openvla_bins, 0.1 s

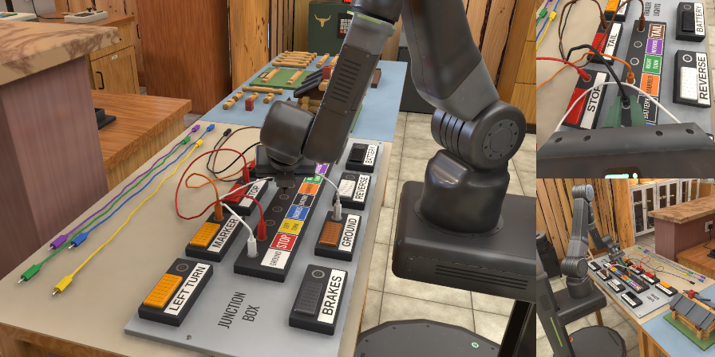R 34 5 974, 2 38 92, 100 1 -3, 13. Base. Camera 532, 0 -89 -46

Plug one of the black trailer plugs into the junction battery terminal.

128 130 129 128 128 128 1 128 128 128
